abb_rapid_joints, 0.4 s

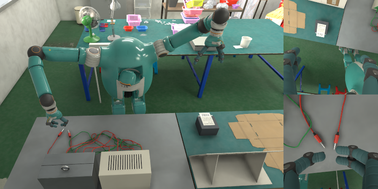R joints 94 107 -110 111 101 -62 121, 319 -489 96, -8 3 -100, -25 -97 -1, 19, tips 0 -19 129, 12 17 130, -12 17 131. L joints 155 84 -112 79 -57 115 -66, 397 382 522, 0 0 -100, 0 -100 0, 126, tips 0 75 145, 12 -74 147, -12 -74 147. Torso joints 470. Base. Camera 1204 -163 1052, -74 17 -65, 21 98 2
T_ROB_R: MoveAbsJ [93.7,107.2,-109.9,111.0,100.5,-62.0,120.9], vmax, fine, tool0;
T_ROB_R: g_MoveTo 19.1;
T_ROB_R: Set_thumb [0.0,-18.8,129.3];
T_ROB_R: Set_index [11.5,17.5,130.4];
T_ROB_R: Set_middle [-11.5,17.2,130.7];
T_ROB_L: MoveAbsJ [154.8,84.1,-112.1,78.5,-57.1,115.5,-66.2], vmax, fine, tool0;
T_ROB_L: g_MoveTo 126.1;
T_ROB_L: Set_thumb [0.0,75.1,145.4];
T_ROB_L: Set_index [11.5,-74.1,146.5];
T_ROB_L: Set_middle [-11.5,-74.1,146.5];
Set_torso [470.3];
Set_base [0.0,0.0,0.0];

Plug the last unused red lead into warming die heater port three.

T_ROB_R: MoveAbsJ [90.3,108.2,-111.4,109.3,101.3,-57.9,128.0], vmax, fine, tool0;
T_ROB_R: g_MoveTo 18.9;
T_ROB_R: Set_thumb [0.0,-19.2,129.6];
T_ROB_R: Set_index [11.5,18.1,130.4];
T_ROB_R: Set_middle [-11.5,17.6,130.6];
